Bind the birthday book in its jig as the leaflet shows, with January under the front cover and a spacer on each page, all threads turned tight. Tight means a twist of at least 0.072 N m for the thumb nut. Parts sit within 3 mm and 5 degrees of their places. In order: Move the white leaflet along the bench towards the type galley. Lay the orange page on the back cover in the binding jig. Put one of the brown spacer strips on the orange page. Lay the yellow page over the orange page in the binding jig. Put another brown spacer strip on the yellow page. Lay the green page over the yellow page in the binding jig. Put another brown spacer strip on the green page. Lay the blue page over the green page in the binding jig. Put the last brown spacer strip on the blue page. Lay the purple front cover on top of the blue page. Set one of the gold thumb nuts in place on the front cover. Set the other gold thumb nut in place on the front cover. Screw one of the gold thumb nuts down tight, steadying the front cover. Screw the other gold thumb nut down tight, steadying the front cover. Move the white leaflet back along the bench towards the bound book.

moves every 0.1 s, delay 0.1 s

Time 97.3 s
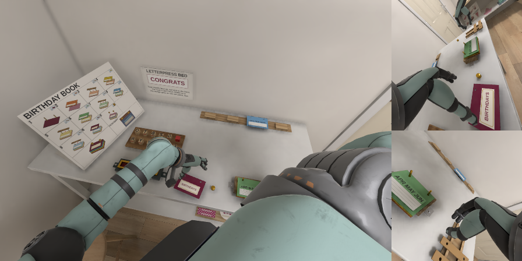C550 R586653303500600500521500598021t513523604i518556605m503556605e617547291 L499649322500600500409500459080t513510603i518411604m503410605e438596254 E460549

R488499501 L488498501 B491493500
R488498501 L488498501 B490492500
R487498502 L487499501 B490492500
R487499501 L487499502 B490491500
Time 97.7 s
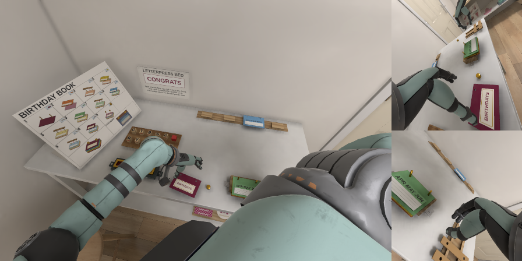C550 R581653304501600500521500598021t513523604i518556605m503556605e618550290 L494649323500600500409500460080t513510603i518411604m503410605e436595254 E460549

R486499501 L486498502 B489491500
R485499502 L485499502 B489491500
R485498502 L485499501 B488490500
R484498502 L484498501 B488490500
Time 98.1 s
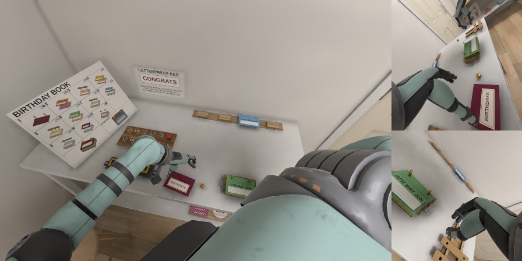C550 R575654305501600500521500598021t513523604i518556605m503556605e618554288 L488649325500600500409500460080t513510603i518411604m503410605e433595253 E460549

R484499502e499512501 L484498502 B488490500
R484499502 L484499502 B487490500
R483498502 L484499502 B487489500
R484498501 L484499502 B487489500
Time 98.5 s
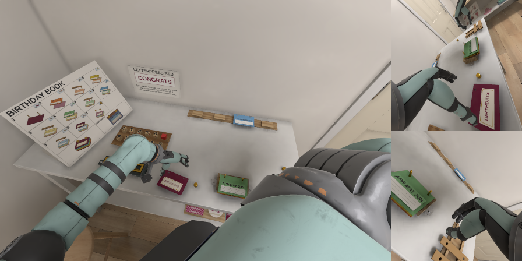C550 R568654307501600500521500598021t513523604i518556605m503556605e618561288 L481649326500600500409500460080t513510603i518411604m503410605e431595253 E460549

R484499502 L483499502 B487489500
R483499503 L483499502 B487490500
R483498502 L483498502 B487490499
R483498501 L483498502 B487489499
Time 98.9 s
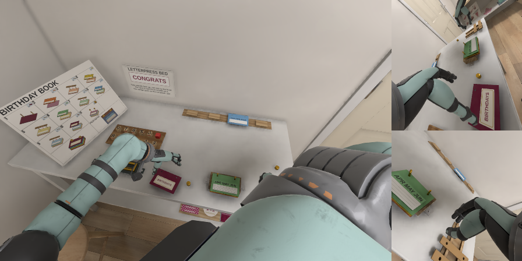C550 R561654308500600500521500598021t513523604i518556605m503556605e616566286 L474649327500600500409500460080t513510603i518411604m503410605e428594253 E460549

R483499501 L483499502 B487489500
R484499503e495517501 L485499502 B488490500
R485498503e494516501 L485498502 B488490500
R484498502e494516499 L484498502 B488490500
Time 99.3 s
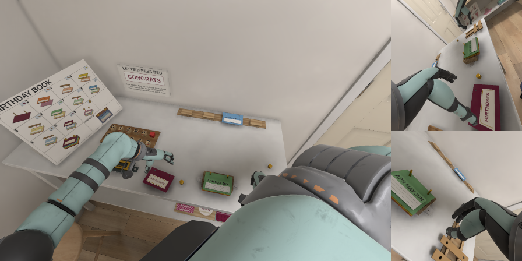C550 R553654309500600500521500598021t513523604i518556605m503556605e614576285 L467649329500600500409500460080t513510603i518411604m503410605e426593253 E460549

R484498501e494516498 L485498502 B488490500
R486499501e493516499 L486499501 B489491500
R487499501 L486499501 B489491500
R487498501 L486499501 B490492500
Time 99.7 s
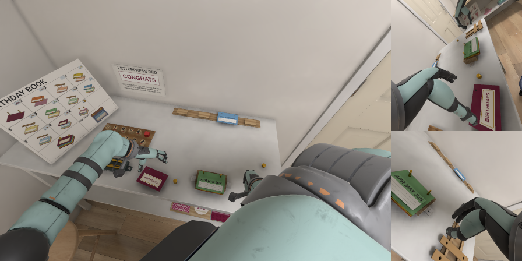C550 R547654311500600500521500598021t513523604i518556605m503556605e612584284 L460649330500600500409500460080t513510603i518411604m503410605e425591254 E460549

R487498502 L488498501 B490492500
R488499501 L488498501 B491492500
R489499501 L489499501 B491493500
R490499501 L490499501 B492494500
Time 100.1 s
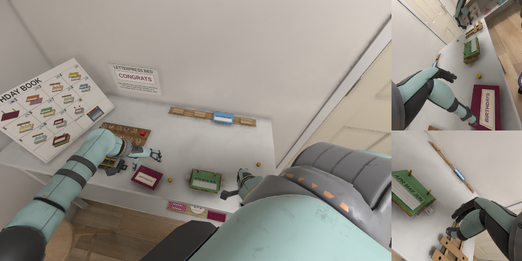C550 R542654312500600500521500598021t513523604i518556605m503556605e608590283 L455649331500600500409500460080t513510603i518411604m503410605e424590254 E460549

R490498500 L490498500 B493494500
R491498500 L491498500 B494494500
R493499501 L493499500 B494495500
R494499500 L494499500 B495496500
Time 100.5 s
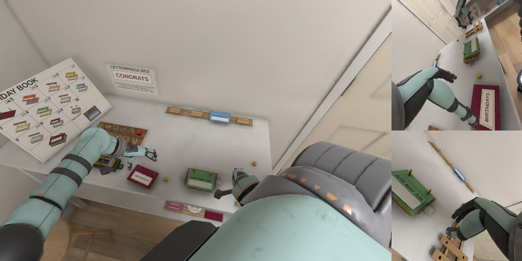C550 R538654313500600500521500598021t513523604i518556605m503556605e606594283 L451649332500600500409500460080t513510603i518411604m503410605e424589255 E460549

R494498499 L495498500 B496497500
R495498500 L495498500 B497497500
R496498500e498501504 L496499499 B497498500
L498499499 B498499500
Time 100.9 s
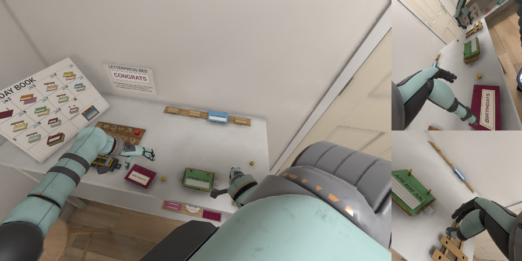C550 R536654313500600500521500598021t513523604i518556605m503556605e604596282 L449649332500600500409500460080t513510603i518411604m503410605e423588255 E460549

R499499499
L499498499
hold
hold
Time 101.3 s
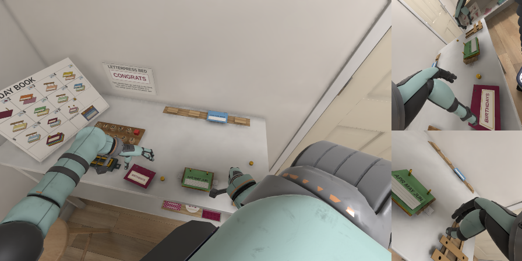C550 R535654313500600500521500598021t513523604i518556605m503556605e603596283 L449649333500600500409500460080t513510603i518411604m503410605e424588255 E460549

hold
R506501497
R513505495
R520508492
